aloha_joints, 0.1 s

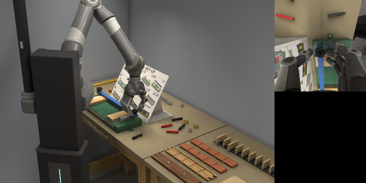R joints 1 46 -61 137 58 49 101, 265 -296 100, 0 0 -100, -64 77 0, 46, tips 0 -35 176, 30 33 178, 0 34 178, -30 32 178. Torso joints 880. Base. Camera -1614 -621 1053, 90 15 -40, 17 -99 0
[0.012, 0.799, -1.059, 2.385, 1.004, 0.850, 1.765, 0.30, 0.000, -0.035, 0.176, 0.030, 0.033, 0.178, 0.000, 0.034, 0.178, -0.030, 0.032, 0.178, 0.880, 0.000, 0.000, 0.000]

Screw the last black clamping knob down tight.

[0.052, 0.744, -1.011, 2.384, 0.962, 0.789, 1.526, 0.30, 0.000, -0.036, 0.176, 0.030, 0.033, 0.178, 0.000, 0.034, 0.178, -0.030, 0.033, 0.178, 0.880, 0.000, 0.000, 0.000]
